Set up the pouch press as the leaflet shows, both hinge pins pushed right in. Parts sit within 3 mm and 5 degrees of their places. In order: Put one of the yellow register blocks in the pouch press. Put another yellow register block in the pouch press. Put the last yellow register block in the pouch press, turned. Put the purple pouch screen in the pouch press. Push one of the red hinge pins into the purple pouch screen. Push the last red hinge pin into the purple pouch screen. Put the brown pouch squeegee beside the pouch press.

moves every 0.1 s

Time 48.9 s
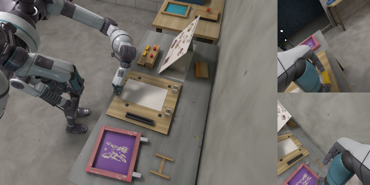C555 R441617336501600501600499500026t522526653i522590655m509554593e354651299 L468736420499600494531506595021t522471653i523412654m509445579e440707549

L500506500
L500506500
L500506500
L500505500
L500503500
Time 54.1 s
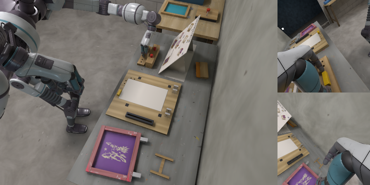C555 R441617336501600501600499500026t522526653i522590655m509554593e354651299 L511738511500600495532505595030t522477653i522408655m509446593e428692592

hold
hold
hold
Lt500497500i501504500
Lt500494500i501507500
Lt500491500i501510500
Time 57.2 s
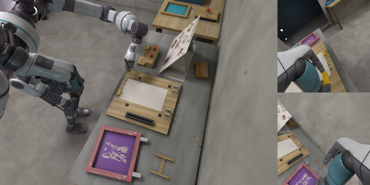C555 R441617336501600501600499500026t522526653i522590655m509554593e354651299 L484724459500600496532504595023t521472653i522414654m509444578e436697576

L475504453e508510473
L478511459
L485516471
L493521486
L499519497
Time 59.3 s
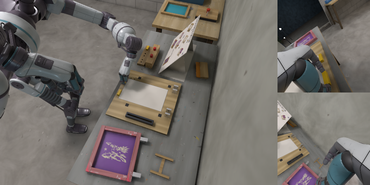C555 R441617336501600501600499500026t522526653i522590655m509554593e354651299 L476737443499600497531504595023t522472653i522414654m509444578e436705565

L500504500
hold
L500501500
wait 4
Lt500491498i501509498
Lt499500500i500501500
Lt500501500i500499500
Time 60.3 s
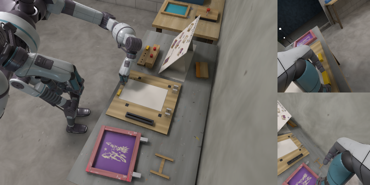C555 R441617336501600501600499500026t522526653i522590655m509554593e354651299 L476738443499600497531503595025t522474653i522412655m509444578e436705565

hold
Lt500501500i500499500
hold
Lt500503500i499497500
Lt501504500
Li500498500
Lt500503500
L500493500t500503500i500501500
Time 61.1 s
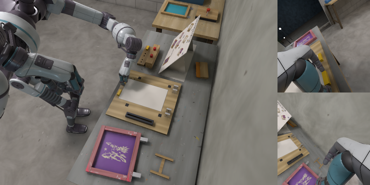C555 R441617336501600501600499500026t522526653i522590655m509554593e354651299 L476738443499600497531503595030t522477653i522408655m509444578e436705565

L500481500
L503471504500501500500t499500500i500500499m500501504
L506469513t499498500i500499500m500502508
L512475525500501501500m500502509
L519486538m500500508
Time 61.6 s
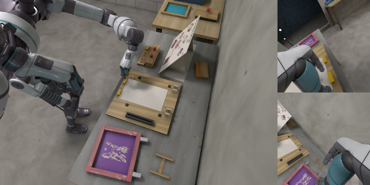C555 R441617336501600501600499500026t522526653i522590655m509554593e354651299 L479726450499600497532503595029t522477653i522408655m509447587e438700568

L523495547m500499506e494488528
L524499550500500500500m500499504e492488530
L524499550
L524499549m500500501
L525498548500500500500
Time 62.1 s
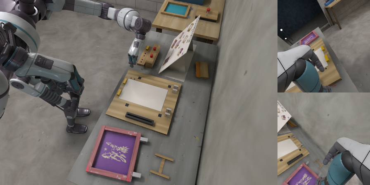C555 R441617336501600501600499500026t522526653i522590655m509554593e354652299 L491725475499600496532504595029t522477653i522408655m509446592e434695582

L524498548m500500501
L524498549
L524499549
L524498549500500499500e494487518
L524498549
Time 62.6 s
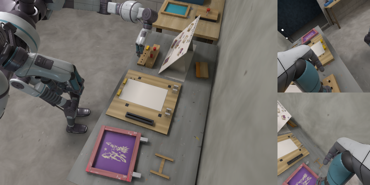C555 R441617336501600501600499500026t522526653i522590655m509554593e354652299 L503724500500600495532505594029t522477653i522408655m509446593e430690591

L525498550
L524499549
L524500548
L523502546
L518509536500499499500e500493505
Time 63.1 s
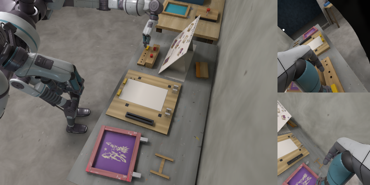C555 R441617336501600501600499500026t522526653i522590655m509554593e354651299 L515724524500600495532505594029t522477653i522408655m509446593e429686596

L510518520
L503521506
L501515500
L501506500
L500502500
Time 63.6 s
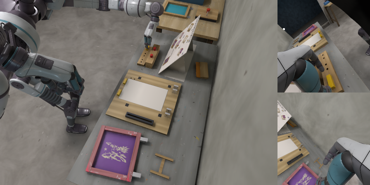C555 R441617336501600501600499500026t522526653i522590655m509554593e354651299 L517731527500600495532505595029t522477653i522408655m509446593e428686596

hold
hold
hold
L500508500
L500516500500500501500
L499519500
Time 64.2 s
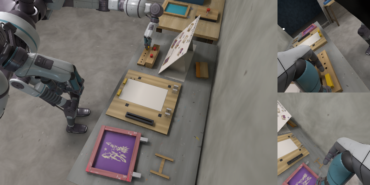C555 R441617336501600501600499500026t522526653i522590655m509554593e354651299 L517734527500600495532505595029t522477653i522408655m509446593e428688596

L500514500
L500508500
hold
L500501500
hold
hold
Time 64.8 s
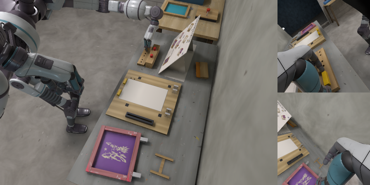C555 R441617336501600501600499500026t522526653i522590655m509554593e354651299 L517738527500600495532505595029t522477653i522408655m509446593e428689595

hold
Lt500499500i500502500
Lt500495500i501505500
Lt500492500i501508500
Lt500490500i501505500
Lt500498500
Lt501491498i501509498m500500497
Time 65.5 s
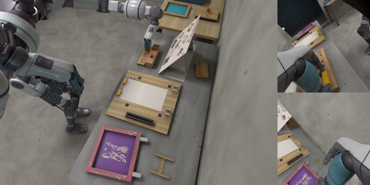C555 R441617336501600501600499500026t522526653i522590655m509554593e354651299 L517738528500600495532505595024t521473654i523412655m509446593e428689595

Lt501484496i502517496m500501496
Lt501482496i502518496m500501496
Lt501480496i502519496m500500496
Lm500500496
Lm500500496
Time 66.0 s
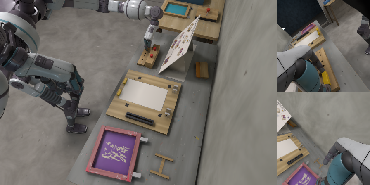C555 R441617336501600501600499500026t522526653i522590655m509554593e354651299 L516738527500600495532505595022t521473653i522414655m509446586e428689595

Lt502480495m500500496
L500499500
L500493500m500500496
L500485500
L500474500
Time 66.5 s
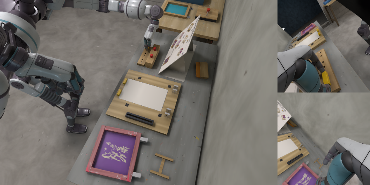C555 R441617336501600501600499500026t522526653i522590655m509554593e354651299 L516735527500600495532505595022t522472653i522414655m509446580e428688595

L499469498500499500500m500498498e503488506
L495470489500493500500e498491509
L491478478500487500500e492498510
L488488471499483500500e488504509
L488496469499481500500
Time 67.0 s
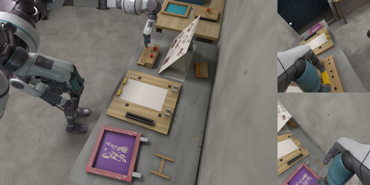C555 R441617336501600501600499500026t522526653i522590655m509554593e354651299 L514723520501600495517504598023t522472653i522414655m509444579e426686599

L487501469499481500500
L487501468499481500500
L487502468499481500500
L488501468499480500500
L487501468499480500500
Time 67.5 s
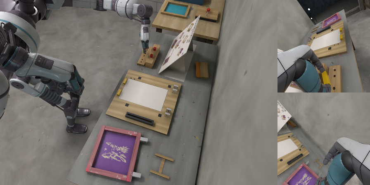C555 R441617336501600501600499500026t522526653i522590655m509554593e354651299 L508723504502600496484504599023t522472653i522414655m509444579e421690602

L487501468499481500500
L487501468499481499500
L488501468500481499500
L487501468500481500500
L488501467499481500500
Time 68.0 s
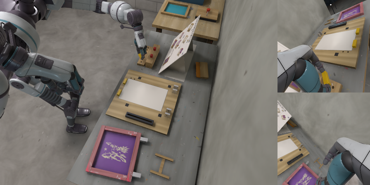C555 R441617336501600501600499500026t522526653i522590655m509554593e354651299 L502723488503600497452504588023t522472653i522414655m509444579e420694599

L488501468499480499500
L488501468500481499500
L487501468500481499500e509515478
L487501468500481500500
L488500468500481500500
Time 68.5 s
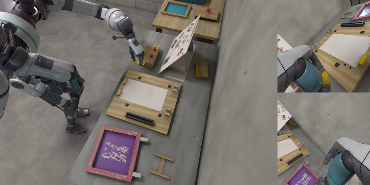C555 R441617336501600501600499500026t522526653i522590655m509554593e354651299 L496724472504600497426505567023t522472653i522414655m509444579e423702589

L488500468501481500500
L488501468501481500500
L487502468501481499500
L489507471501483499500
L490514475501485500500
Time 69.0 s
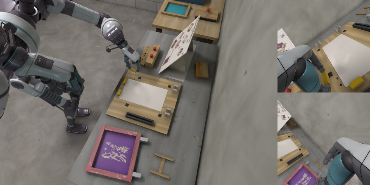C555 R441617336501600501600499499026t522526653i522590655m509554593e354651299 L490724456505600498408506539023t522472653i522414655m509444579e428712570

L494520485501491500500
L497522494
L501517501
L501509501500500500500
hold
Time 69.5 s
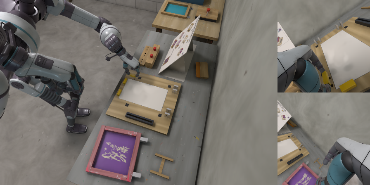C555 R441617336501600501600499500026t522526653i522590655m509554593e354651299 L488733453505600500405505532023t522472653i522414655m509444579e426717565

hold
hold
L499502499
L499503499500500499500
L499504499
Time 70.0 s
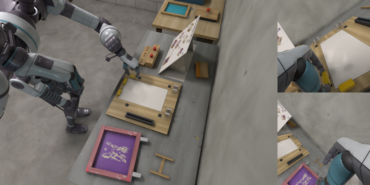C555 R441617336501600501600499500026t522526653i522590655m509554593e354651299 L488733452506600500405505532023t522472653i522414655m509444579e425717565

L500505499e500499502
L500505499
L501504500
L500505500
L500507500
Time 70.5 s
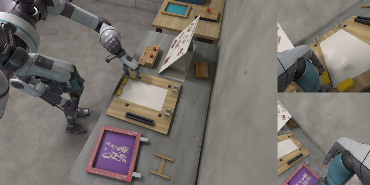C555 R441617336501600501600499500026t522526653i522590655m509554593e354651299 L488736452506600500405506532023t522472653i522414655m509444579e425717566

L500507500
L500506500
L500504500
L500503500
hold
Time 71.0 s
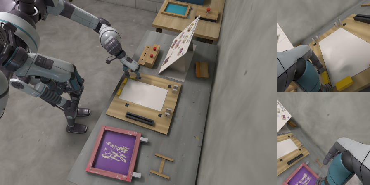C555 R441617336501600501600499500026t522526653i522590655m509554593e354651299 L488738452506600500405506532023t521472653i522414655m509444579e424718566

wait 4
Lt501491499i501510498
Lt500501500i500501500
Li500499500
Lt500501500
Lt500501500i500500499
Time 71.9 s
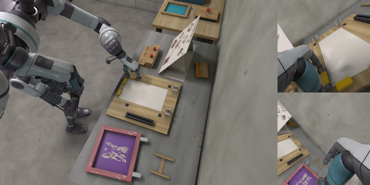C555 R441617336501600501600499500026t522526653i522590655m509554593e354651299 L488738452506600500405506532025t521473653i522411655m509444579e424718566

Lt500502500i500499500
Lt500505500i499496500
Lt500506500
Lt501507500i500498500
hold
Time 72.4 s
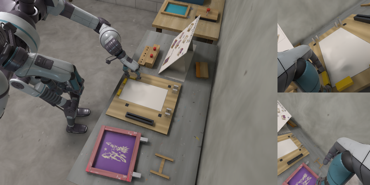C555 R441617336501600501600499500026t522526653i522590655m509554593e354651299 L488738452506600500405506532030t521476652i522407655m509444579e424718566

R502505498500498500500 L499494500t500505501
R504513495499495499500 L499481500499500500500t500504501
R508525490498491498500 L499471494498503500500t500500501i500499500m500501503
R511537484497487497500 L497469484499507499500t500496500i500500499m500502508
R515547480496483497500 L492477472501512498500m500502509e518488485
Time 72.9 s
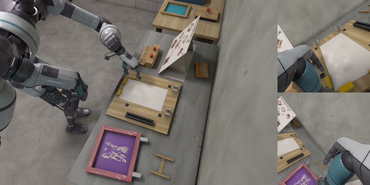C555 R444626332503600498599497511026t522526653i522590655m509554593e355662301 L487729450506600498407507535032t522479653i522407655m509446582e427716564

R516551479496482497500 L490487461503516496500m500501509e519489480
R516552479495481497500 L489496456503518496500m499499506e517492477
R516551480495481497500e489536512 L488499454503519496500e515494475
R516551479495481497500e482526509 L488499455503519496500m500499502e515494474
R515550479496482496500e484523509 L488498455503520496500e515492474
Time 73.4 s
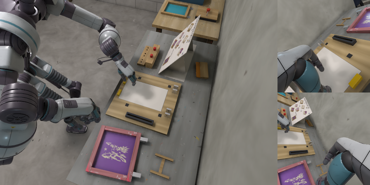C555 R453652322510599492590494543026t522526653i522590655m509554593e352683307 L482725428513599501422510562030t522477653i522407654m508446592e436711552

R515551479496482496500 L487500455503520496500m500500501e514492473
R516551479496481496500 L488499455502519496500e514491473
R516551479495481497500 L488499455502519496500e513490471
R516552479495481496500 L488499455503519496500e513489470
R515550479495481496500 L488498455503519496500e513487469
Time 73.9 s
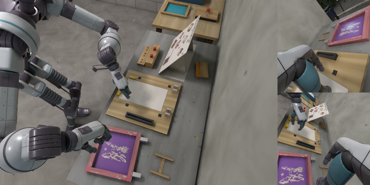C555 R461678311519598490571494570026t522526653i522590655m509554593e349694312 L477725406521598501448510585030t522477653i522407654m508446593e444706537

R515551478496482496500 L488500455502519496500
R516550478496482497500 L488500455502520496500
R516551479495481496500 L488499455503520496500
R516551478495481496500 L488499455503519496500
R516552478495482496500 L489499455502519496500
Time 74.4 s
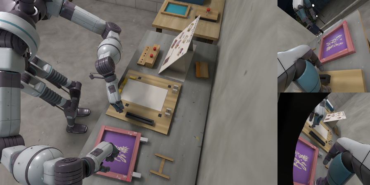C555 R469704300528595491544496590026t522526653i522590655m509554593e351697314 L471724383528596499480507598030t522477653i522407654m508446593e449699520

R515550480495483497500 L488499455502519496500e510478465
R513549483496485497500 L488498455503519496500e518459467
R509544487497489498500 L488501456503519496500e522447467
R504540493 L490505459502518497500e514457466
R501528498 L492513468502514498500e502481473
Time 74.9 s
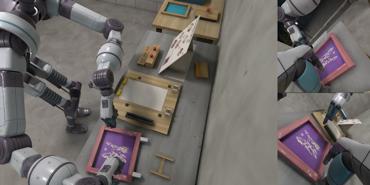C555 R475728292534594493523499597026t522526653i522590655m509554593e358698315 L465725360534594495513501599030t522477653i522407654m508446593e457680502

R500513500499500499500 L495521483500508499500e496502485
L498523495
L501516501
L501506501
hold
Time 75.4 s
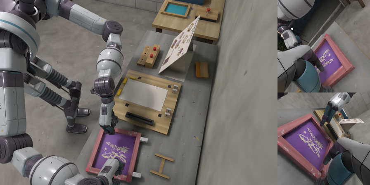C555 R475731292535593492523500597026t522526653i522590655m509554593e357700316 L464733356535593492520501598030t522477653i522407654m508446593e455682498

hold
hold
hold
R501508501 L501507500500501500500t500499500
R501517501501500500500 L501515499
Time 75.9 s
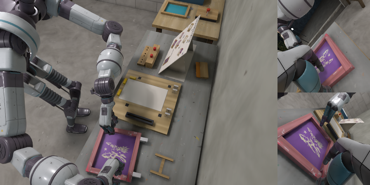C555 R475731292535593492523500597026t522526653i522590655m509554593e357700316 L464733356535593492520501598030t522477653i522407654m508446593e455683498

R502521500 L500518499500501499500t500495499i500504500m500500499
R502518499 L500515499t500499500i500500501m500500501
R501514500 L500512500i500499500m500500501
R500511501 L500510501t500494499i501505499m500500499
R500507500 L500506501t500500501i500502500m500499500
